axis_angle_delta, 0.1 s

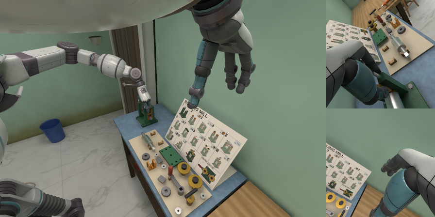R 580 -381 564, 0 0 -100, 100 0 0, 119, tips 21 -14 152, 30 130 154, 6 130 155. L 684 217 139, 12 -3 -99, 6 100 -2, 12, tips 22 -35 153, 23 -77 155, 9 -56 78. Camera 311 -566 721, 46 70 -56, 83 -55 -1

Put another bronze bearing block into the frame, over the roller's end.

right position: 0.0 0.0 0.0
left position: 0.0 0.0 -0.4; rotation: 0.07 -0.98 -0.19 0.2; gripper: 0.0; thumb: 0.2 -2.7 -0.9; index: 0.5 2.8 -1.0; middle: 0.0 0.0 0.0
